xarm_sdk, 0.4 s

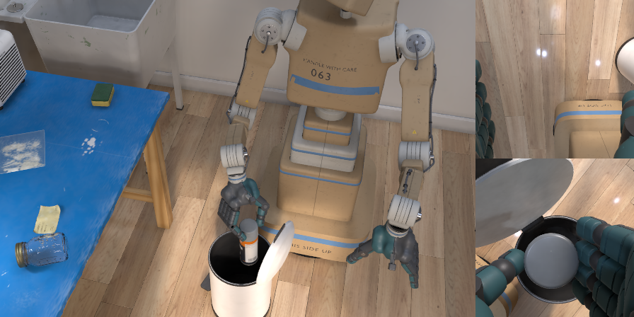R 548 -209 575, 31 25 -92, 61 -79 -1, 56, tips 0 -47 180, 43 35 184, 14 35 184, -14 35 184, -43 35 184. L 652 241 658, 0 0 -100, 0 -100 0, 156, tips 0 97 180, 43 -93 183, 14 -93 183, -14 -93 183, -43 -93 183. Camera 1622 20 2086, -66 -16 -73, -23 97 0
right.set_servo_cartesian([548.4, -208.6, 574.7, -179.6, -23.5, 37.7])
right.set_gripper_position(306)
right.move_thumb(0.0, -47.4, 179.6)
right.move_index(42.7, 34.7, 183.7)
right.move_middle(14.2, 34.7, 183.7)
right.move_ring(-14.2, 34.7, 183.7)
right.move_little(-42.7, 34.6, 183.7)
left.set_servo_cartesian([652.0, 241.5, 657.7, -180.0, 0.1, 0.0])
left.set_gripper_position(850)
left.move_thumb(0.0, 96.6, 180.2)
left.move_index(42.7, -93.4, 183.4)
left.move_middle(14.2, -93.4, 183.4)
left.move_ring(-14.2, -93.4, 183.4)
left.move_little(-42.7, -93.4, 183.4)

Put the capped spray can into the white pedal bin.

right.set_servo_cartesian([548.6, -209.3, 544.7, -179.6, -23.5, 37.7])
right.set_gripper_position(223)
right.move_thumb(0.0, -25.5, 175.8)
right.move_index(42.7, 24.7, 181.5)
right.move_middle(14.2, 24.3, 181.5)
right.move_ring(-14.2, 24.3, 181.5)
right.move_little(-42.7, 24.7, 181.5)
left.set_servo_cartesian([652.1, 242.2, 626.6, -179.9, 0.1, 0.0])
